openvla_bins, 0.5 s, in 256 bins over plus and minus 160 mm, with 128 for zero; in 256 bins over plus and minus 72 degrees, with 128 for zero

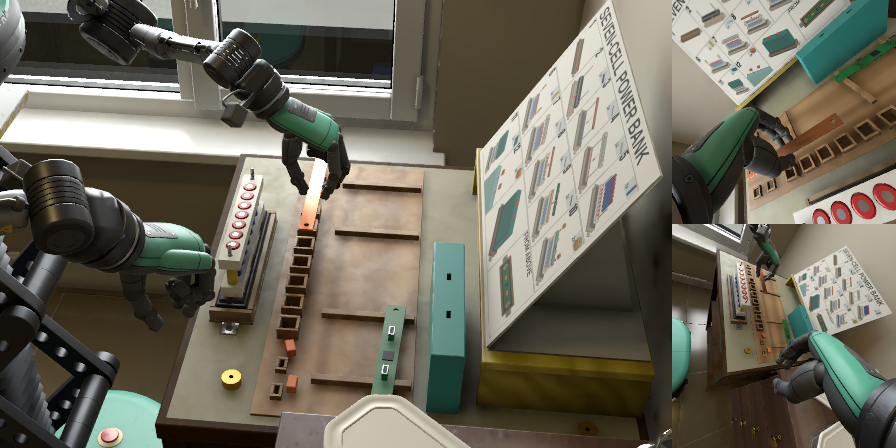R -172 89 1012, 0 80 60, 69 -44 58, 22, tips 15 29 124, 24 66 126, 6 65 126, -10 40 66, -21 39 60. L -29 -53 1406, 4 79 61, -99 -4 11, 16, tips 15 -30 125, 24 -61 126, 6 -61 126, -10 -42 56, -22 -42 51. Base. Camera 1714, 0 -79 -61

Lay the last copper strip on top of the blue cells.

128 128 128 128 128 128 57 128 128 128 128 128 128 128 128 128 128 128 128 128 128 128 66 133 74 128 128 128 2 128 128 128 128 128 128 128 128 128 128 128 128 128 128 128 128 128 128
